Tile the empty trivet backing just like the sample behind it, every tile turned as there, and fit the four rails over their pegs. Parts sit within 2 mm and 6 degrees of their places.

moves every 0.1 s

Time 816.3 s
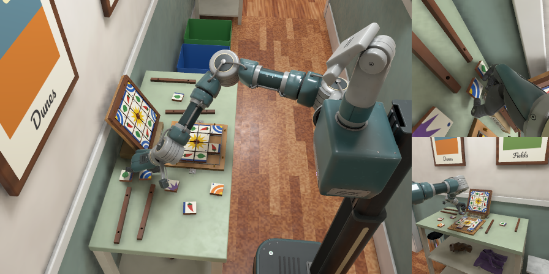C547 R448770455499593537400500496031t516515608i516579608m506543574r490540566l479539559e520683494

R501512498t500502499i500497499
R501507499t501508499i501491500
R501504499i500496500
Rt500503499i501497499m500500499
Rt500505498i501494497m500500497r500500497l501500498
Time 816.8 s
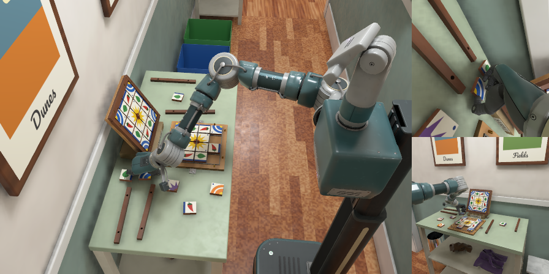C547 R448772454498593537400499496025t517520607i516575608m506543574r490540566l479539559e520684493

Rt500509497i502489496
Ri501490497m500500497r500500497l501500497
Rt501510498m500500497r500500497l501500497
Rm500500497
R502501499m500500497r500500497l500500498
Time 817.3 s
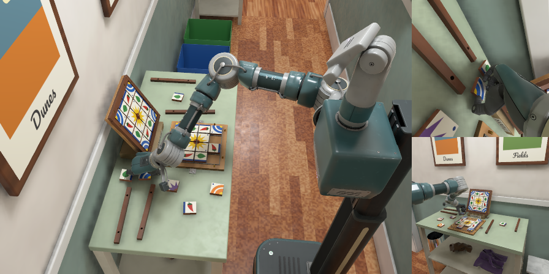C547 R448772454498593537400499496024t516520606i516574607m506543568r490540561l480539555e520684493

R502497499m500500497r500500497l500500498
R503491499
R506482497m500500497r500501498l500501498
R512476494500501500500
R527476488500502500500t500506499i501493499m500501498r499501498e503482505
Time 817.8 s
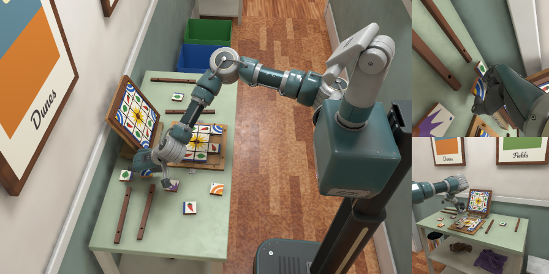C547 R451765453499593537400500497024t517520607i516574607m506543564r491541558l479540552e520681495

R541480484500503500500t500503499i501496500m500501498r499501498l500501499
R549485484t500504499i501495499
R552489488500502499500t500506498i501494498m500501499r500502499l500501499e505492509
R554493495500502499500t501507498i501493498l500501499e506491510
R555496501501503499500t501508498i501492498e507494513
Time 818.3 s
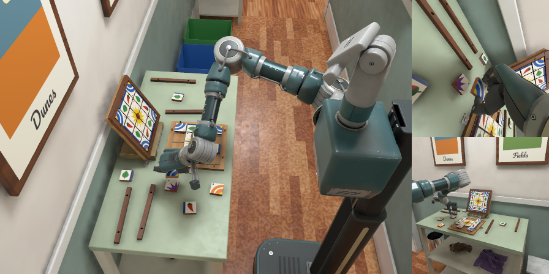C547 R474759448500593537400500500025t517520606i517574607m506545563r490542556l478541551e523674499

R554499510t501509498i501491498e510498518
R551501517500502500500t500510497i501490497e513499522
R547503526500502500500e517500527
R544504531500503499500t500511497e521503531
R538506533500503499500e527516536
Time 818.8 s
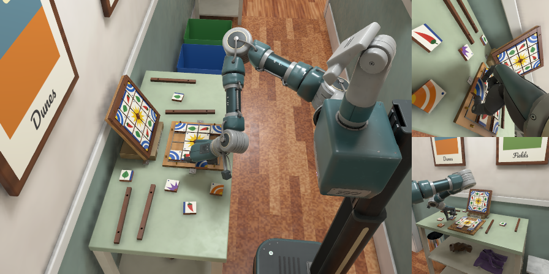C547 R501760460502593537400500505025t517520607i516574607m506545563r490543556l478542551e531674512

R532507533t501507498i501493498e531518537
R523508527501502500500t501504499i501495499e527517531
R515507519501502500500e522516523
R508506509t500505499e514514514
R504504504e507506506
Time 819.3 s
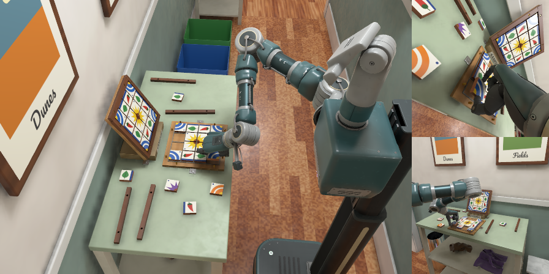C547 R510764471503593537400500508025t517520607i517574608m506545563r490543556l478542551e542682526

hold
hold
R501500499
R501500499
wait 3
R501503500504501504500
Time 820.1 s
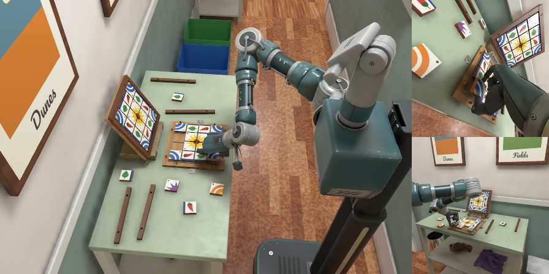C547 R510765472502593538400499508025t517520607i517574608m506545563r490543556l478542551e543683526

R500507500507501509500
R500510499507500511500
R501510500505500510500
R502507500503500507500
R501503498501500504500
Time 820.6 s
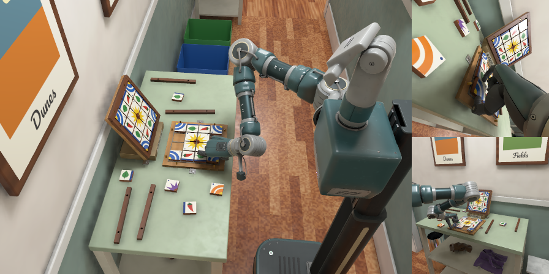C547 R510769472489588546402484508025t517520606i517574608m506545563r490543556l478542551e538689521

R501501496498500502500
R502501496495500502500t501506499i500494498e508505507
R504501498494499501500t502507499i501492498e515506514
R505500501494499501500t501506499i501494498e518505516
Rt500502500i500498500e512503510
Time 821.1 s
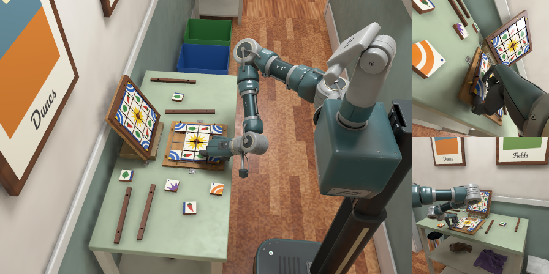C547 R510769472486591538402482508025t517520606i517574608m506545563r490543556l478542551e542692525

R501500500t499499500i500501500
R500500500t498498500i500501500
R500499500t498498501i500502500
R499498500t498497501i500502500
R499497499t499496502i500503500
